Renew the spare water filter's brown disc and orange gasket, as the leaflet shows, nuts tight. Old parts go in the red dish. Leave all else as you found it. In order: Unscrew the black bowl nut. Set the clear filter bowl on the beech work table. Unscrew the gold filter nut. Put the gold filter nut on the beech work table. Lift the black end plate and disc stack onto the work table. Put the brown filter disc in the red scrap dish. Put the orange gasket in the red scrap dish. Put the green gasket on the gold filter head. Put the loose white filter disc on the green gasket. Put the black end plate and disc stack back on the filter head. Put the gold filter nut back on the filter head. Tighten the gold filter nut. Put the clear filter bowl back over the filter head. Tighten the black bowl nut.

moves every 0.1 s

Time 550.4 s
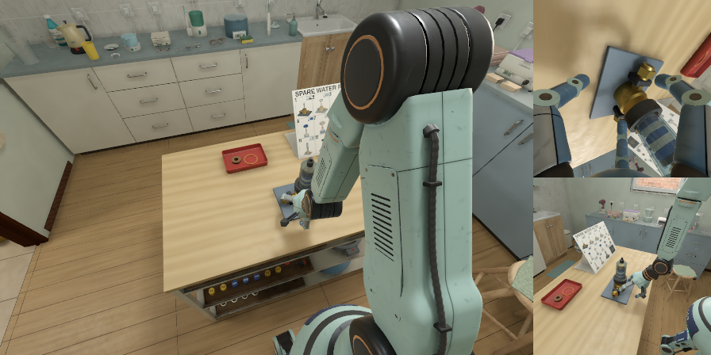C551 R534666353495586550491449586099t500441647i551530647m453528647e537526308

R563500505m498502500
R554501512501500500500m495501500
R532501516502500499500
R501501513503500499500
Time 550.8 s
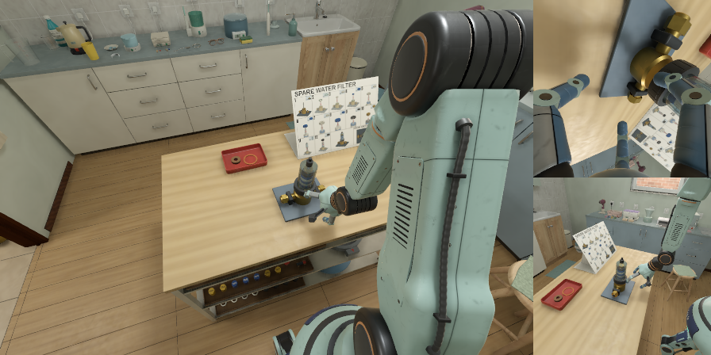C551 R552666358494586551491448585101t500441647i552524647m450529647e551527311

R480500510503500500500
R474501514503501500500i501506500
R476502521505501500500i502510500
R479502526507501501500i500512500
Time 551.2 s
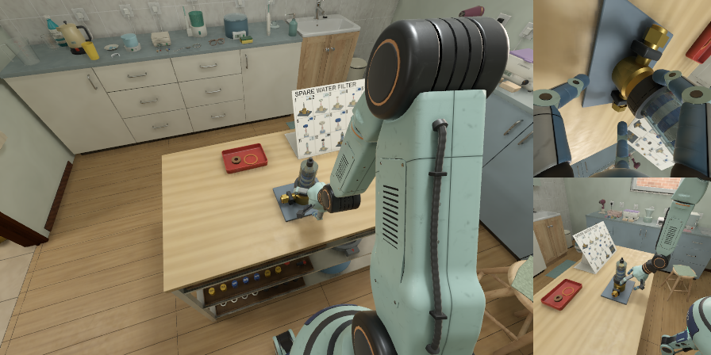C551 R542667364494582557490443582103t500441647i556525646m449530647e546529313

R484502527507501501500i497511500
R491501517505501501500
Ri496503500
Ri498497501
